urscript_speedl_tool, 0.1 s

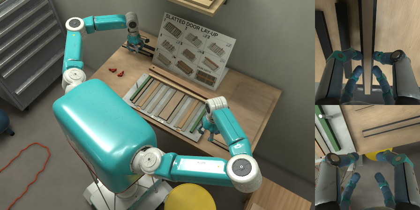R 203 1071 550, 1 100 -1, -3 -1 -100, 45, tips 0 -29 123, 29 0 123, 0 29 123, -29 0 123. L -162 1143 1149, 1 100 1, 27 1 -96, 27, tips 0 20 121, 20 0 121, 0 -20 121, -21 0 121. Base. Camera 2005, -2 84 55, 100 3 0

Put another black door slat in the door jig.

speedl(in_tool([0.000, 0.000, 0.000, 0.00, 0.00, 0.00]), a=5) # right
rq_move(163) # right
set_thumb([0.000, 0.000, 0.000]) # right
set_index([0.000, 0.000, 0.000]) # right
set_middle([0.000, 0.000, 0.000]) # right
set_ring([0.000, 0.000, 0.000]) # right
speedl(in_tool([-0.017, 0.225, -0.069, 0.02, 0.00, -1.30]), a=5) # left
rq_move(230) # left
set_thumb([0.000, 0.000, 0.000]) # left
set_index([0.000, 0.000, 0.000]) # left
set_middle([0.000, 0.000, 0.000]) # left
set_ring([0.000, 0.000, 0.000]) # left
set_base([0.000, 0.000, 0.00])
